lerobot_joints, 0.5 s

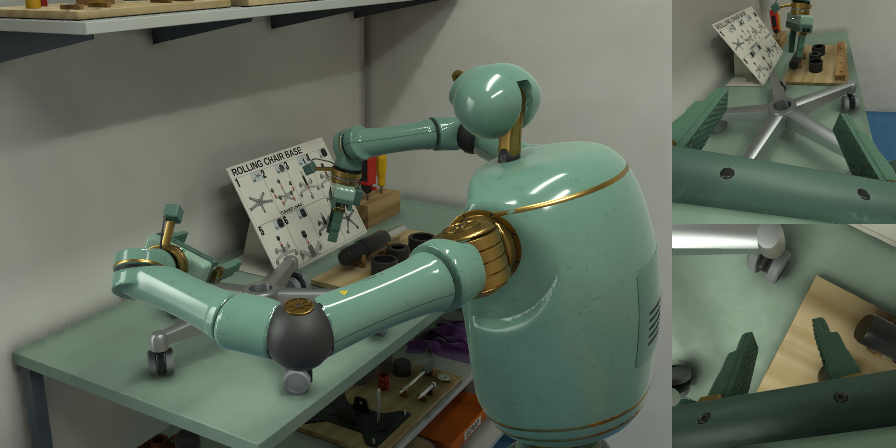R joints 117 46 -100 96 120 -89 45, 599 -220 150, 20 13 -97, 52 -86 -1, 53. L joints 87 69 -66 82 -44 86 -126, 561 295 277, 14 -98 -16, -94 -8 -34, 100. Torso joints 199. Base. Camera -261 1361 750, 45 -84 -31, -88 -47 -2
{"right_j1.pos": 116.9, "right_j2.pos": 45.9, "right_j3.pos": -100.0, "right_j4.pos": 95.9, "right_j5.pos": 119.9, "right_j6.pos": -88.6, "right_j7.pos": 44.8, "right_grip.pos": 48, "left_j1.pos": 87.1, "left_j2.pos": 69.5, "left_j3.pos": -66.3, "left_j4.pos": 82.1, "left_j5.pos": -44.0, "left_j6.pos": 85.7, "left_j7.pos": -125.7, "left_grip.pos": 91, "t1.pos": 199.2, "forward.pos": 0.0, "left.pos": 0.0, "turn_left.pos": 0.0}

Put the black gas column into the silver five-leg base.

{"right_j1.pos": 111.3, "right_j2.pos": 60.8, "right_j3.pos": -94.3, "right_j4.pos": 93.7, "right_j5.pos": 121.2, "right_j6.pos": -86.4, "right_j7.pos": 4.6, "right_grip.pos": 52, "left_j1.pos": 87.1, "left_j2.pos": 69.5, "left_j3.pos": -66.2, "left_j4.pos": 82.1, "left_j5.pos": -44.0, "left_j6.pos": 85.7, "left_j7.pos": -125.7, "left_grip.pos": 91, "t1.pos": 199.0, "forward.pos": 0.0, "left.pos": 0.0, "turn_left.pos": 0.0}
